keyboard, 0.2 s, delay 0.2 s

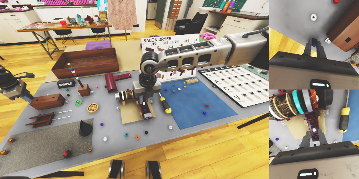R 49 367 268, -1 100 0, 97 0 23, 27. L -605 428 316, 0 100 0, 57 0 -82, 18. Base. Head 1 47. Camera 453, 0 73 68, 100 0 0

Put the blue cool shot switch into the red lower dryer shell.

R> d5 r1 s1 e1 L> d1 r6 x18
